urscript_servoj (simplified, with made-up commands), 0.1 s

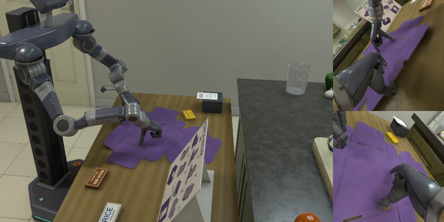R joints 18 52 -49 60 62 -71 -37, 590 -50 13, -7 4 -100, 51 86 0, 71, tips 15 -13 123, 14 104 124, 6 43 75, -10 40 66, -22 38 60. L joints 59 44 -103 119 20 -61 33, 424 57 30, 15 -9 -99, -85 50 -17, 34, tips 17 -12 110, 16 -79 109, 6 -43 74, -10 -40 66, -21 -39 60. Torso joints 493. Base. Camera 1213 -1364 1008, -33 80 -50, 92 38 0
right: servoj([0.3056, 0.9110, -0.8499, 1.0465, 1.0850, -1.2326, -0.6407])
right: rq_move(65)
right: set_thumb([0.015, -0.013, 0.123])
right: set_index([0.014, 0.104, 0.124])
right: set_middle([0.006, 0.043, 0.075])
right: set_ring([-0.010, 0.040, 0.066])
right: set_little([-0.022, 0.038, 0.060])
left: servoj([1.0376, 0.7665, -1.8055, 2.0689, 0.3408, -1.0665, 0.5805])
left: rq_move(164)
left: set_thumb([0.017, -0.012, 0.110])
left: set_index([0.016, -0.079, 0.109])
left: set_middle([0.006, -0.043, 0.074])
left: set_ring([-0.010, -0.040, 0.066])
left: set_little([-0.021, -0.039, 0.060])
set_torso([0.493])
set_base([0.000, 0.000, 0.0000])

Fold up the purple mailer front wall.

right: servoj([0.3002, 0.9005, -0.8572, 1.0228, 1.0836, -1.2288, -0.6568])
right: rq_move(105)
right: set_thumb([0.015, -0.001, 0.126])
right: set_index([0.016, 0.091, 0.127])
right: set_ring([-0.010, 0.041, 0.066])
right: set_little([-0.021, 0.038, 0.060])
left: servoj([0.9367, 0.8176, -1.6651, 2.0462, 0.4345, -1.1131, 0.5632])
left: rq_move(172)
left: set_thumb([0.016, -0.014, 0.108])
set_base([0.000, 0.000, -0.0002])
